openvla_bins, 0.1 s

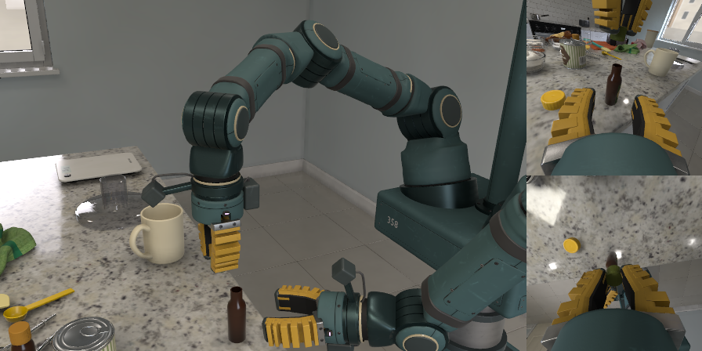R -63 112 694, -1 93 36, -40 -34 85, 17. L 21 201 712, -96 3 29, 26 -35 90, 50. Camera 500, 1 -93 -36

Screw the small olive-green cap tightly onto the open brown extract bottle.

131 128 128 127 115 123 18 126 128 129 128 128 128 143
